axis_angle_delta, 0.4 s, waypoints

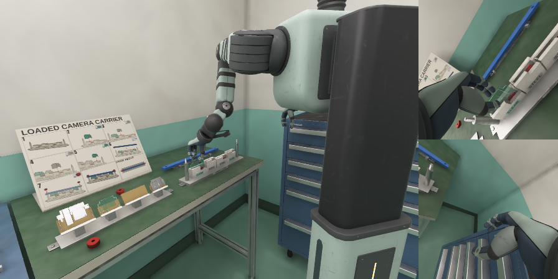R 447 -153 181, 0 0 -100, 100 0 0, 46, tips 13 10 105, 20 69 105, 5 68 105, -8 34 56. L 368 323 84, 4 9 -100, -85 -53 -8, 18, tips 13 -24 104, 20 -54 105, 5 -55 106, -8 -34 54. Base. Camera -467 443 391, 95 -20 -25, -22 -98 -4

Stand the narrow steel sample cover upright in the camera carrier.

right position: 0.0 0.0 0.0; rotation: -0.23 -0.96 -0.13 0.1; thumb: 0.0 -0.1 0.0; index: 0.0 0.0 0.0; ring: 0.0 0.0 0.0
left position: 0.0 0.3 1.1; rotation: -0.72 0.69 0.00 0.4; gripper: 1.8; thumb: 0.0 0.0 0.0; middle: 0.0 0.0 0.0; ring: 0.0 0.0 0.1
base: 0.0 0.0 0.0
